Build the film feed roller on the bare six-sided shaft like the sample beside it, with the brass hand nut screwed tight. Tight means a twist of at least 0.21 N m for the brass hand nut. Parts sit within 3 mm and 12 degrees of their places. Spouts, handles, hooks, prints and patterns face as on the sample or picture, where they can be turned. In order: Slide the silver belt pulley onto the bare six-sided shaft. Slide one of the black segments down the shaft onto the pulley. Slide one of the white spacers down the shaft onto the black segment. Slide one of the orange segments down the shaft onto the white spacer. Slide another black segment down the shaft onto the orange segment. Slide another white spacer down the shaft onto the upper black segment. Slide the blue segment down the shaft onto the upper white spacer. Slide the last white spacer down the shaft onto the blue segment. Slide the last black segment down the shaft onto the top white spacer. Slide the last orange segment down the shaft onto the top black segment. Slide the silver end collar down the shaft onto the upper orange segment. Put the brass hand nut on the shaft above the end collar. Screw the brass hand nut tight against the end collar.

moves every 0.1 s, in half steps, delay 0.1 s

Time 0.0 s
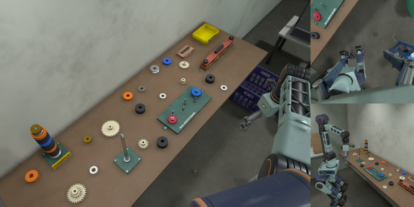C554 R603696367500600500596500528138e566619288

hold
B503498505
B509491519
B518484537
B525478551
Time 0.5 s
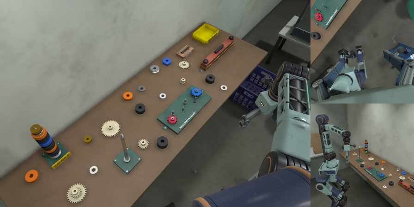C554 R601696371501600501595499532138e567619289

B529474559
B531473562
B528476556
B522481545
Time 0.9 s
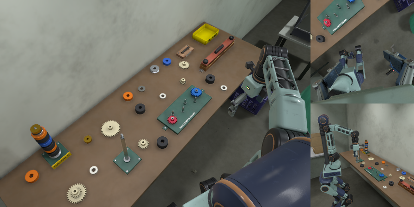C554 R592696391500600500587499548138e572619304

B514488529
hold
hold
hold
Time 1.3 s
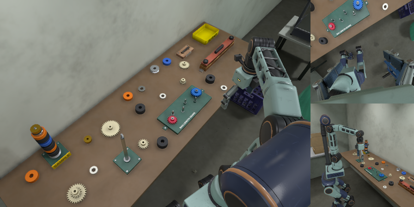C554 R587696399501600500584500555138e574619313

hold
hold
hold
R497486505
R490474512
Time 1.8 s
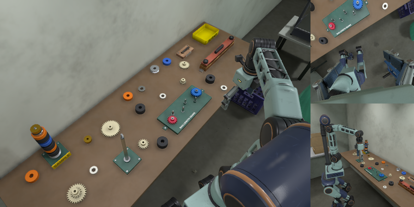C554 R587696398500600500584499554138e574619312

R470480536
R452496562
R440516580
R437530581500500500460
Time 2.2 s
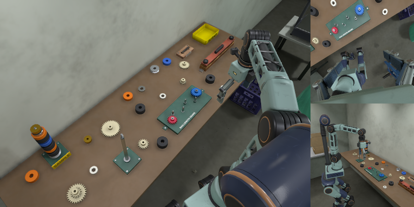C554 R581692406500600500584500554138e574619319

R436538580502500501460
R434544582502500501460
R433546583502500501460
R436546583502500501460
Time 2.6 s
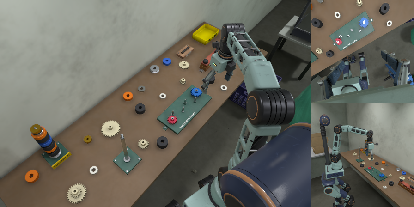C554 R567700424500600500584500554120e571621338

R437546581
R437546581
R434546582506502502500
R436544583511504505500
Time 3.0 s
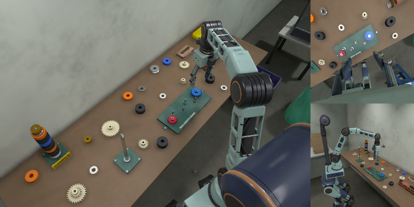C554 R553710442500600499584500554080e566628357

R436544583517504511500
R436544583522506514500
R438544584525508513500
R436542583525508513500
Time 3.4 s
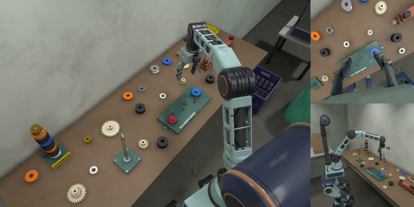C554 R539720460495599510586500551080e561636369

R435544584525508513500
R435544584526508514500
R438542584526508514500
R437542585526508514500
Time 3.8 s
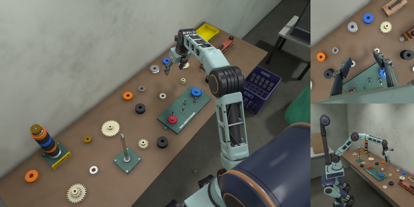C554 R523731480485595529589500545080e556646379

R437544585526508512500
R438544584524508510500
R441544579521506508500
R447546573517506506500
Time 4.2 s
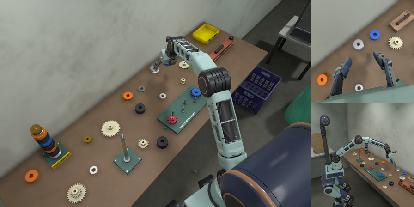C554 R511739496480588543591500541080e550655386

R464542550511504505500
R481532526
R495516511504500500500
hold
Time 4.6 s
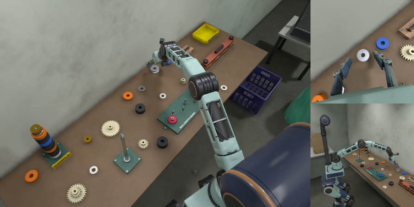C554 R502748507479584550593501538080e545667392

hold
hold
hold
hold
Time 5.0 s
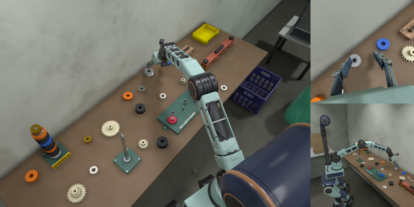C554 R502749508479583551592500538080e545667392

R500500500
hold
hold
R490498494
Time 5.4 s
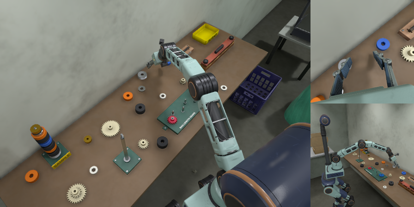C554 R502749508479583551592500538080e545667392

R476496485
R455490470
R440488460
R430490454500496500500
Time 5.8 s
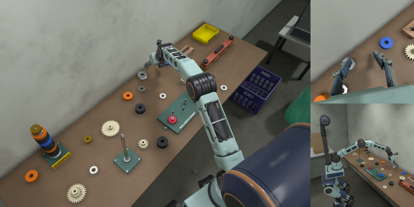C554 R497748504479583551592500538080e542665390

R436498455
R456508468500496500500
R477514483
R493514496
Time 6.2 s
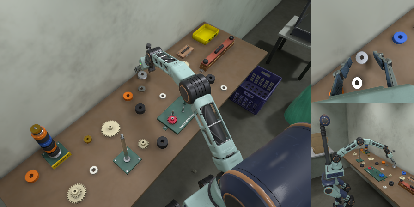C554 R484747495478583551592500540080e535662385

hold
R500500500
hold
R499502502
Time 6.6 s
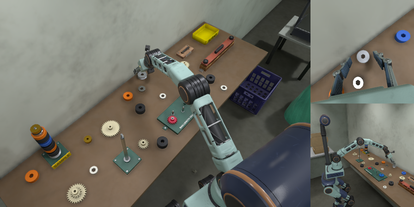C554 R483749495477583551591500541080e535663385

R497512505
R496524510
R492544516
R492556521500500500466
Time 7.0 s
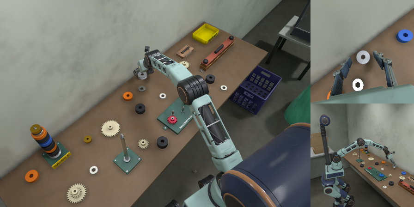C554 R482752496477583551591500541080e534665386

R493544515
R497520505
R499504502
hold
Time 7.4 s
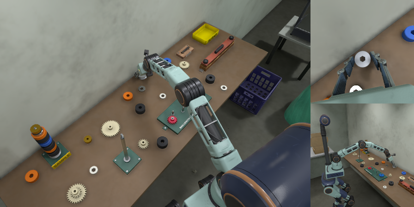C554 R481760499478583550591500541057e533672389

hold
hold
hold
hold
R499486497
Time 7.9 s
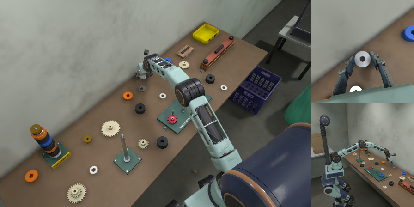C554 R481760499477583551591500541056e533673389

R497468493
R487442475500498500500
R477428455500494500500
R467430432500486500500
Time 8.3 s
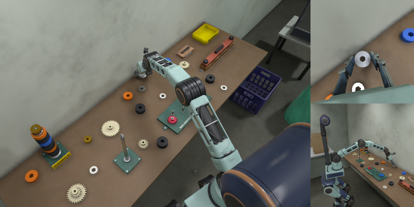C554 R480754497477583550591500541056e533668387

R461442419498478499500
R461452419498470499500
R464456425497464501500
R468462435497462501500
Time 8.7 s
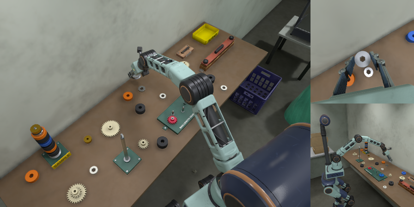C554 R471739478468583545582499558056e538650377

R468462438499462502500
R470464439500462500500
R475464439500462500500
R477464438497462501500
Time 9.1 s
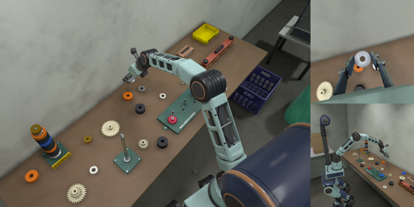C554 R465732466458583536564499576056e544646375

R480462438497462501500
R483464437500462500500
R486464437500464500500
R491464435499464502500
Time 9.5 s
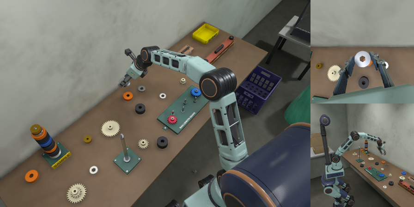C554 R461724452450584523540499592056e551641373

R494462435497462501500
R497462434498462499500
R498464435500462500500
R503462431499462502500
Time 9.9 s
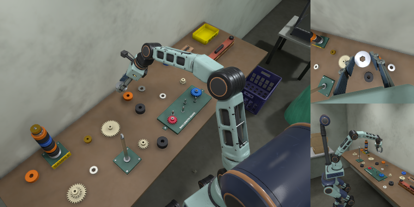C554 R459715436446584506509499600056e557638370

R508462434497462501500
R509464437498462499500
R512464436500462500500
R514464436500464500500
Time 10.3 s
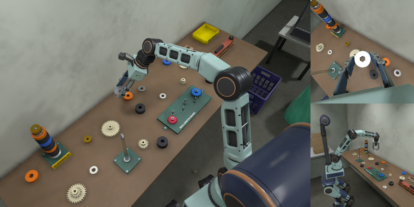C554 R460709423446584492484500599056e560636369

R517464432500462500500
R515464434500462500500
R516466437498464499500
R515468434498462499500
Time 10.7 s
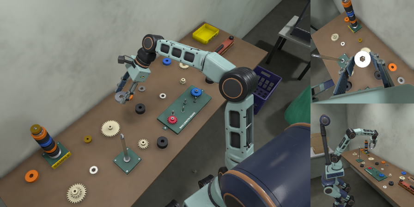C554 R464701409450584478457499590056e563633366

R514470433500462500500
R513474428499462502500
R510478424497464501500
R508482413498466499500
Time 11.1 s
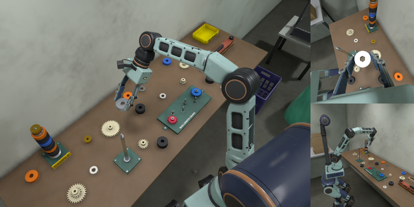C554 R467694393459584465433499574056e564632363

R505486399500466500500
R499494396500474500500
R497502404498484499500
R497506430498492499500
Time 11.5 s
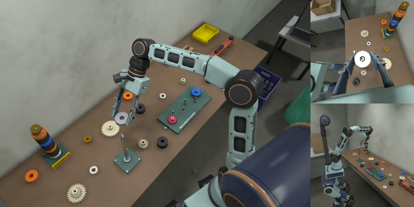C554 R468692370469584455417499556056e564627354

R497504456
R498502480
hold
hold
